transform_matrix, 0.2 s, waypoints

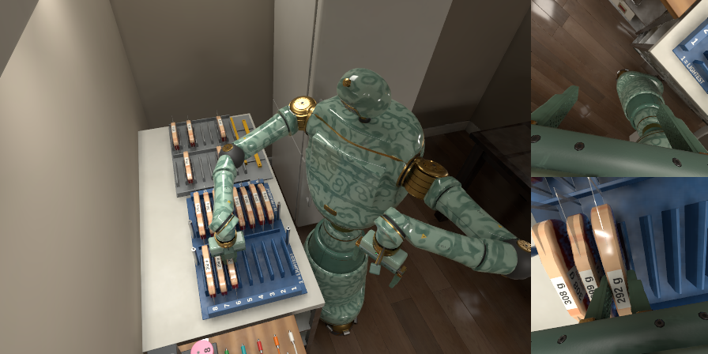R 559 -115 93, -1 0 -100, -86 52 1, 22. L 343 276 245, 0 0 -100, 0 -100 0, 110. Base. Camera 902 394 1131, -49 -48 -72, -70 71 0
right matrix: -0.517 -0.856 -0.008 0.559 -0.856 0.517 0.002 -0.115 0.002 0.008 -1.000 0.093; gripper: 0.022
left matrix: 1.000 0.000 -0.002 0.343 0.000 -1.000 0.000 0.276 -0.002 0.000 -1.000 0.245; gripper: 0.110
base: 0.000 0.000 0.000

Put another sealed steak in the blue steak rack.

right matrix: -0.517 -0.856 -0.006 0.559 -0.856 0.517 0.002 -0.116 0.001 0.006 -1.000 0.075; gripper: 0.017
left matrix: 1.000 0.000 -0.001 0.343 0.000 -1.000 0.000 0.276 -0.001 0.000 -1.000 0.245
